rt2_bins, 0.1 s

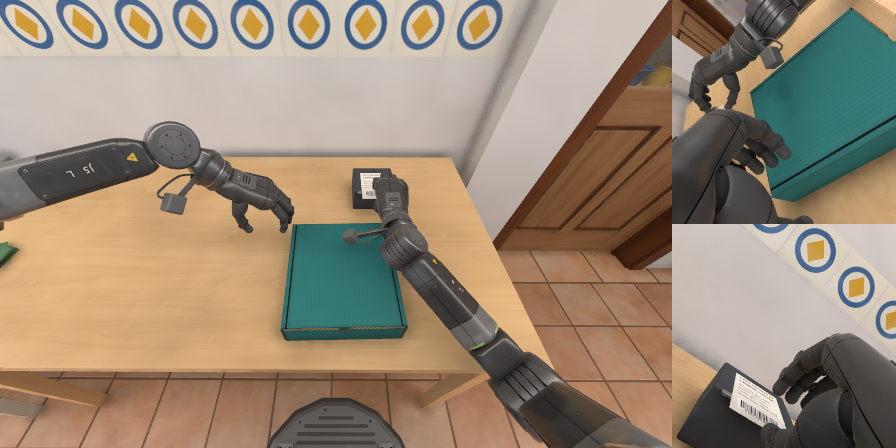R 613 -109 106, 73 2 -68, 68 1 73, 26, tips 15 26 124, 21 68 126, 4 68 126, -13 68 121, -28 70 109. L 458 149 156, 5 1 -100, -9 100 0, 55, tips 15 -12 124, 21 -82 126, 4 -82 125, -13 -82 122, -27 -84 110. Base. Head 0 46. Camera 95 1 574, 66 0 -75, 0 -100 0

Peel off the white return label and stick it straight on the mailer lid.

0 129 128 125 128 128 128 184 128 128 128 128 128 128 128 128 128 128 128 128 128 128 128 128 128 128 128 128 128 109 128 128 128 128 128 128 128 128 128 128 128 128 128 128 128 128 128 128 128 128
